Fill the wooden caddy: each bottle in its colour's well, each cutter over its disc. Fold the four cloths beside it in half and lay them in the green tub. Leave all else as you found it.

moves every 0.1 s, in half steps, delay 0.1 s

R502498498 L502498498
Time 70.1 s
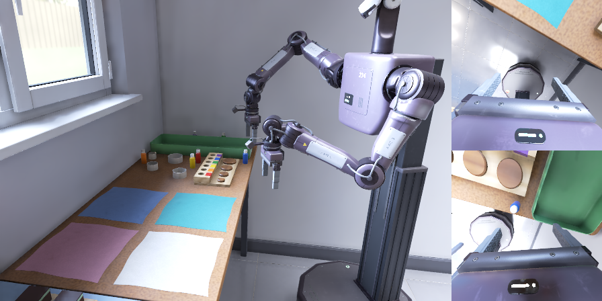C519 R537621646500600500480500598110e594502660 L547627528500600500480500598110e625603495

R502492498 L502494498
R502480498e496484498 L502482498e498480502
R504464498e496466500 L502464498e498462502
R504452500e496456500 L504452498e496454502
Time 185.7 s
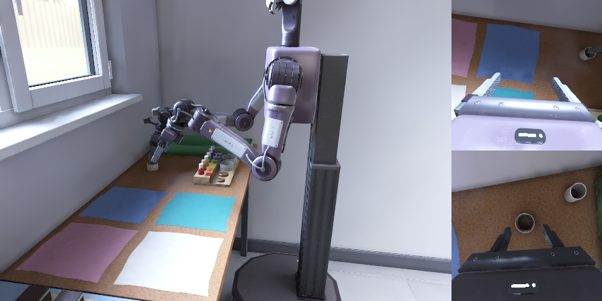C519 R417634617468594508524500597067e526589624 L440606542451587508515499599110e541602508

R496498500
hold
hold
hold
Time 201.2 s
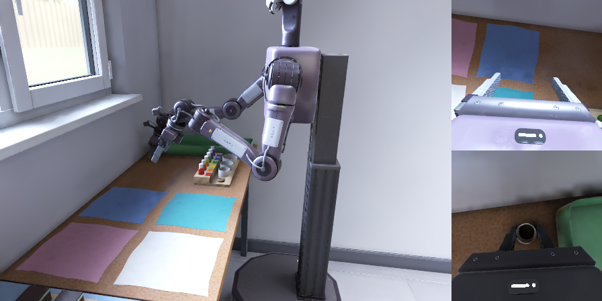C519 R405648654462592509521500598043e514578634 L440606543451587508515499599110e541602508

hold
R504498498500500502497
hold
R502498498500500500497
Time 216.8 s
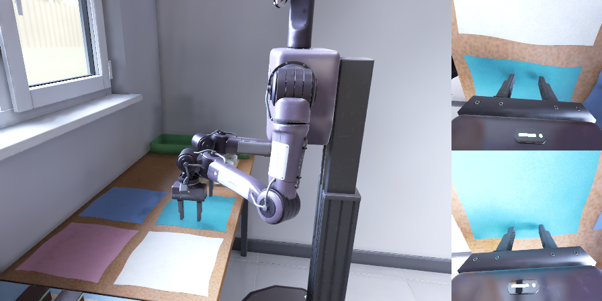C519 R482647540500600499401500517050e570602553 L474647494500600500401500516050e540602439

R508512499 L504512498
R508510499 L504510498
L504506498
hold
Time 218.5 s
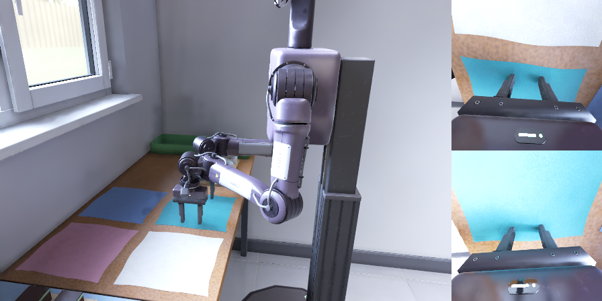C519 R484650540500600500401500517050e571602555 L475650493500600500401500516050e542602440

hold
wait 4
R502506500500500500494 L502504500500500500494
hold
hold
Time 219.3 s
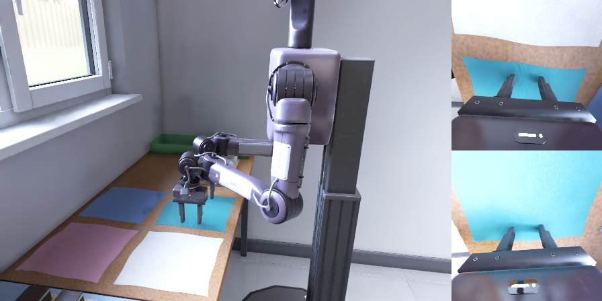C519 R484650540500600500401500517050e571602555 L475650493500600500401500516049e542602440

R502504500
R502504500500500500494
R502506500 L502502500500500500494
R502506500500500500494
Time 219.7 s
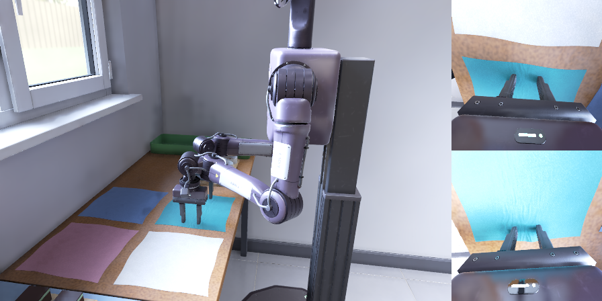C519 R484650540500600500401500517039e571602555 L475650493500600500401500516044e542602440

L502504500500500500494
R502506500500500500494
L502504500500500500494
R502506500500498500494
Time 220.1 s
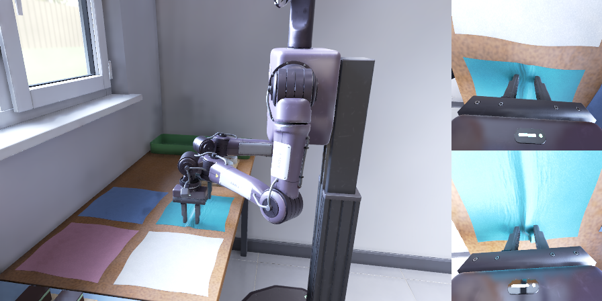C519 R484650540500600500401500517029e571602555 L475650493500600500401500516033e542602440

L502504500500500500494
R502506500500500500494
L500502498500500500494
R502506500500500500494
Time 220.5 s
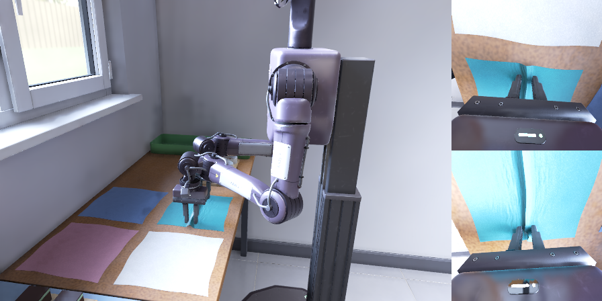C519 R484650540500600500401500516018e571602555 L475650493500600500401500516022e542602440

L502504500500500500494
R502506500500500500496
L502504500500500500497
R502506500498500500497
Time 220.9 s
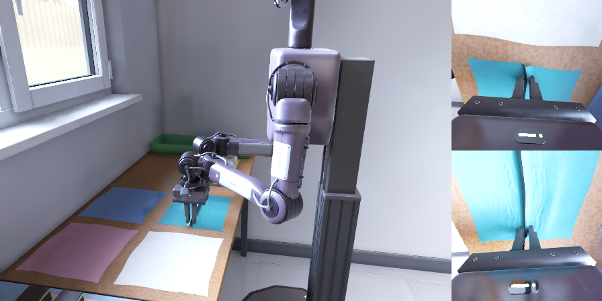C519 R483650540500600500401500516008e571602555 L475650493500600500401500516010e542602440

L502504500500500500497
R504506502500500500497
hold
L502502498
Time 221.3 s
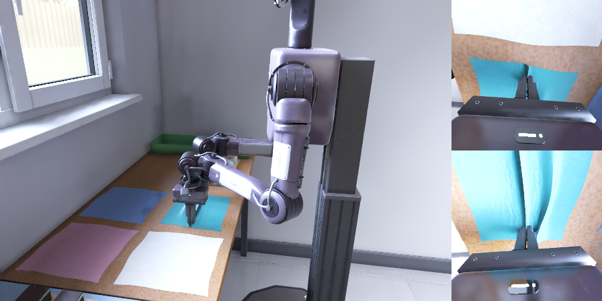C519 R483650540500600500401500516002e571602555 L475650493500600500401500516002e542602440

R504506500500500498504
L502504500500500500504
hold
hold
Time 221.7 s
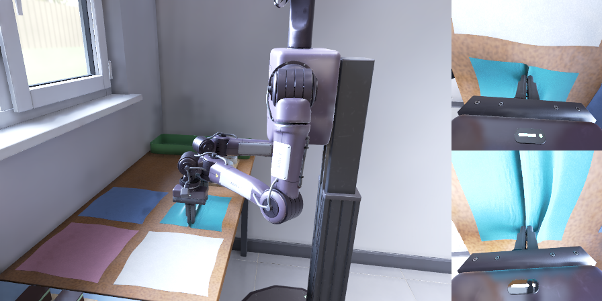C519 R483650540500600500401500516002e570602555 L475650493500600500401500517002e542602440

hold
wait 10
R504504502 L502500498
R504496502e502488502 L502492498e502490504
R504482500e502476504 L502478500e502476504
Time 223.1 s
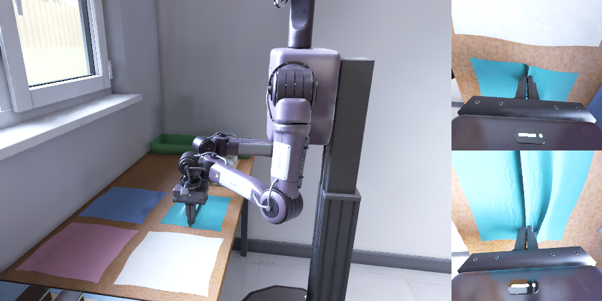C519 R483650540500600500401500516002e570602555 L475650493500600500401500517002e542602440

R502466500e500464504 L502464500e500464504
R502454500e498460500 L502454498e498460502
R502446500e497458494 L500446498e492458497
R502452500e498460496 L500452498e494460499
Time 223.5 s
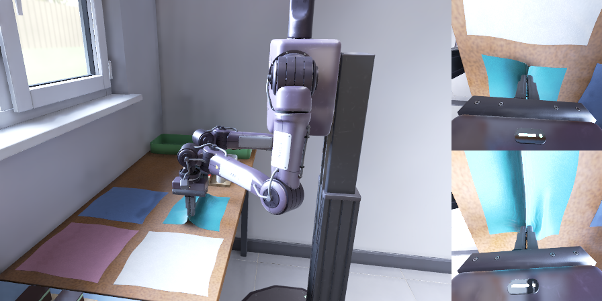C519 R484641540500600500401501516002e571595555 L475641493500600500401500517002e542595440

R502460500e498460500 L500460500e498460502
R502462502e498460502 L502460500e500460504
R502460502e498460502 L502458500e498460502
R502462500e498460502 L502462498e500460504
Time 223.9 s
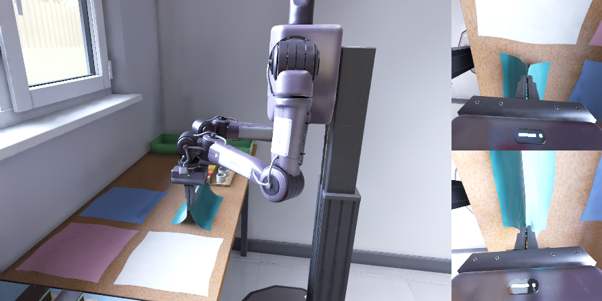C519 R483632540501600500401501516002e571586554 L475631493500600500401500517002e541586439

R502462500e498460502 L502462498e500460504
R502460500e498460500 L502460500e500460504
R502458500e498460500 L502460500e498460502
R502458500e498460500 L502458498e498460502
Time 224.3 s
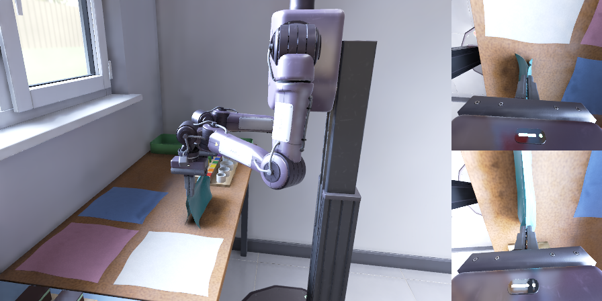C519 R484623540501600500401501516002e571577554 L475623493500600500401500517002e542577439

R502458500e498460500 L502458498e498460502
R502460500e498460502 L502460498e498460504
R502460500e498460502 L502460500e498460504
R502462502e498460502 L500460500e500460504
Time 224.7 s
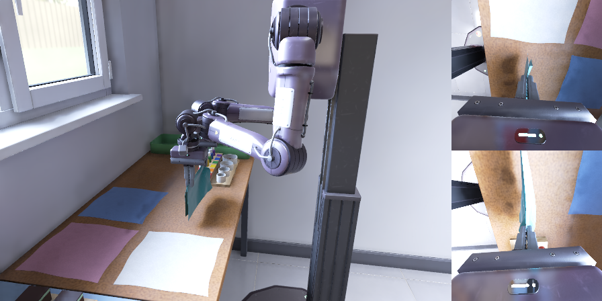C519 R484614540501600500401501516002e571568554 L475614493500600500401500517002e541568439

R502468502e498460504 L502468500e503460508
R502480500e497468506 L502480498e505470509
R502490500 L502490498
hold
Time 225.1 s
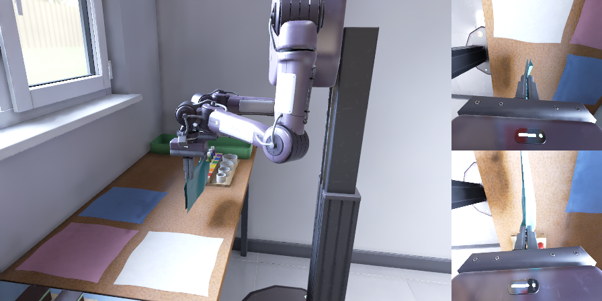C519 R483608540501600500401501516002e571560555 L475608493500600500401500517002e542560440

hold
hold
hold
hold
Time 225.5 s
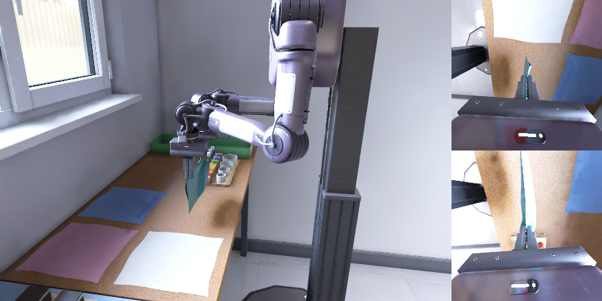C519 R483608540501600500401501516002e571560555 L475608493500600500401500517002e542560440

hold
hold
hold
hold
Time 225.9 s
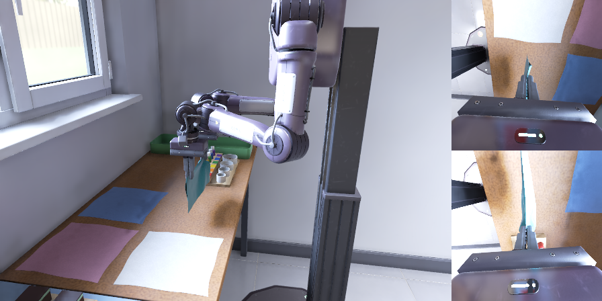C519 R483608540501600500401501516002e571560555 L475608493500600500401500517002e542560440

hold
hold
hold
hold
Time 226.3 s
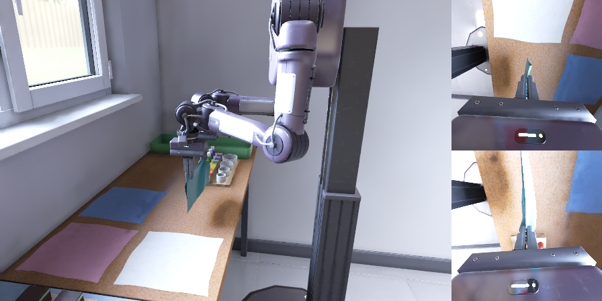C519 R483608540501600500401501516002e571560555 L475608493500600500401500517002e542560440

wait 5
R500494500499506506500 L496496500500504504500
R496488500498510514500 L488492501499508510500
R494484499496510520500 L482488502500508516500
R492484499493508521500 L480484502502508520500
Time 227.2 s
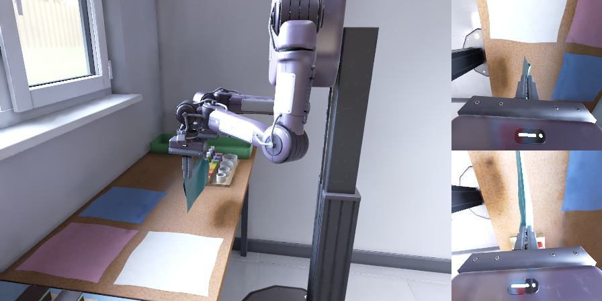C519 R482607540494600499402494521002e573560557 L472607494495600500402495520002e542560439

R490484499493508523500 L477482503501508522500
R490484499493508523500 L473482503501510522500
R490484497496512520500 L470482500500512518500
R491484491496516516500 L466484500500516516500
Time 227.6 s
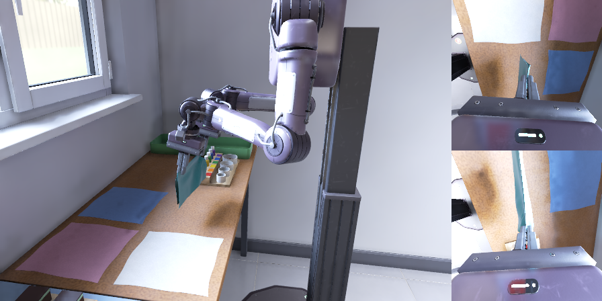C519 R480604540479598495406481526002e579559562 L468604494481598501405481526002e542559436

R489484487498518514500 L458486501501520512500
R490486485499522510500 L454486499501522508500
R490486483499524508500 L454486499499524508500
R490486481499524508500 L454488501499524508500
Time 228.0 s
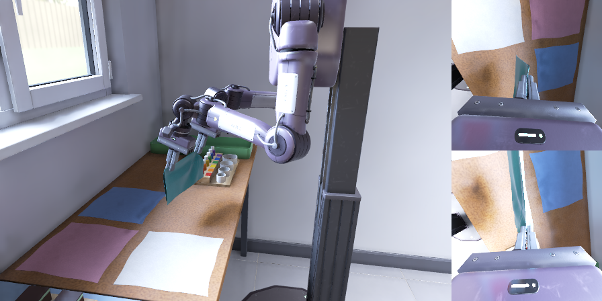C519 R477600537467595498414471542002e577558575 L457600494472596506413472541002e543560440

R492486479499524508500 L454486501501524508500
R492486479499522508500 L458486501501524508500
R494490483501518506500 L468490500501518508500
R495494489502512504500 L478492499501512506500
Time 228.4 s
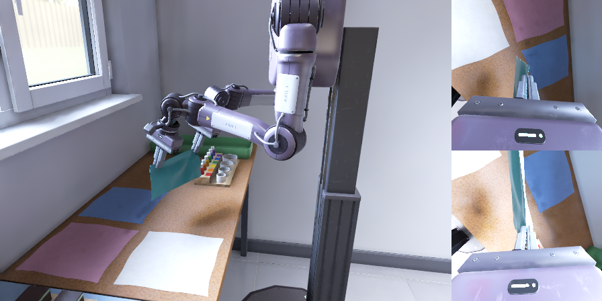C519 R475598532462592503424467556002e568556586 L447598494468594511424468556002e543560449

R499496494500506502500 L492496499
L500496500500502500500
L502498498
hold
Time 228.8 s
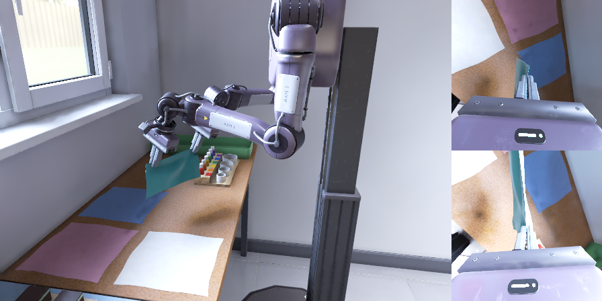C519 R475597531461592505427466560002e563555589 L445597495468594513427466559002e544560452

hold
hold
B501499498
B505496491
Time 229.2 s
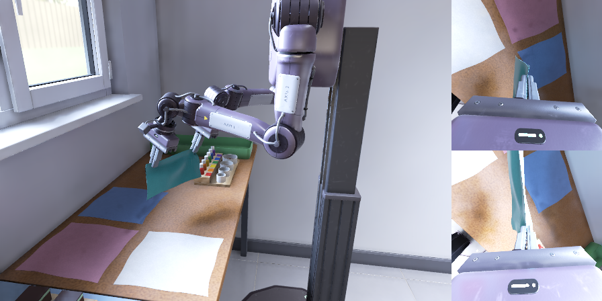C519 R474597531461592505427466559002e563555589 L445597495468594513427466559002e543560452

B510492481
B514489471
B518485462
B523481454
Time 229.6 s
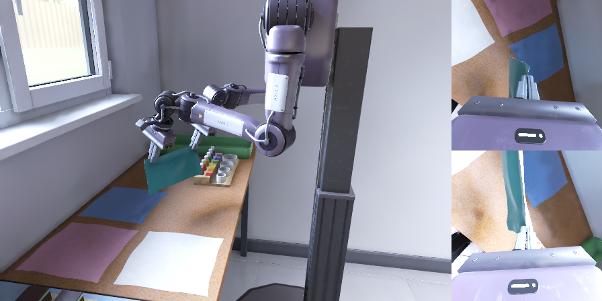C519 R473597542461592508431466564002e565555592 L441597507469594516431466564002e538560457

B527478447
B529475440
B531473435
B534470429
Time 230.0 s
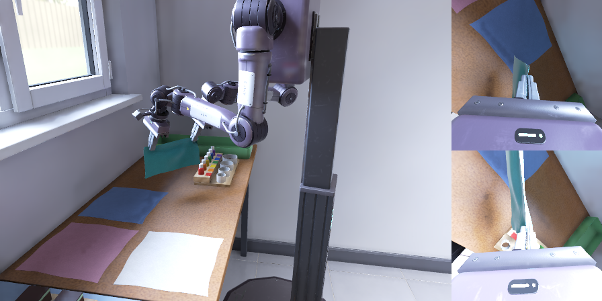C519 R471597571463592514443466575002e570555604 L433597542472594521443466575002e522560475

B536468425
B537467423
B537467421
B537467421
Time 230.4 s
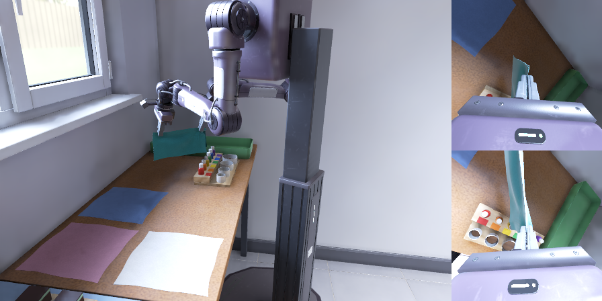C519 R477597610468592522462466586002e581555619 L434597591477594526461467586002e504560504

B538466421
B537467423
B535469426
B533471430
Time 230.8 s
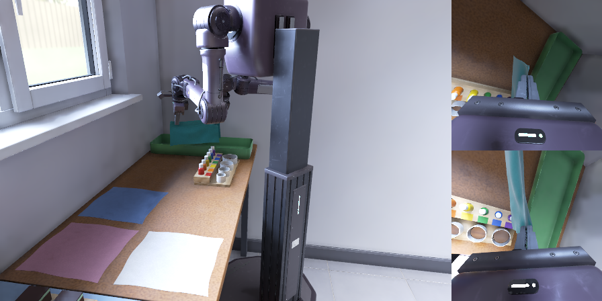C519 R493597648474592529484466593002e596555631 L446597639484594531483467593002e493560538

B531473434
B529475440
B526479448
B522482455
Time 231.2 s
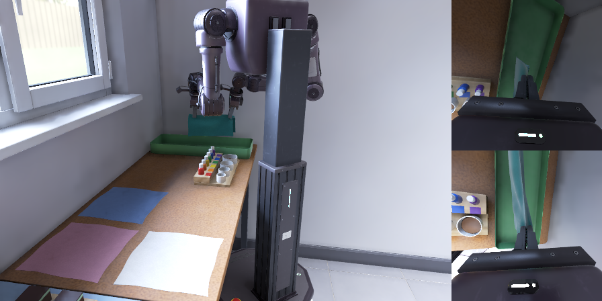C519 R512597674480592534502466594002e610555638 L465597675490594533502467594002e491560568

B518485463
B514489472
B509493482
B504496491
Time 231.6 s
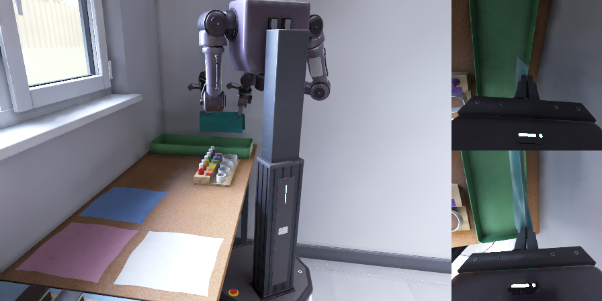C519 R524597687484592536512466593002e619555641 L477597693494594534512467594002e492560585

hold
hold
hold
hold
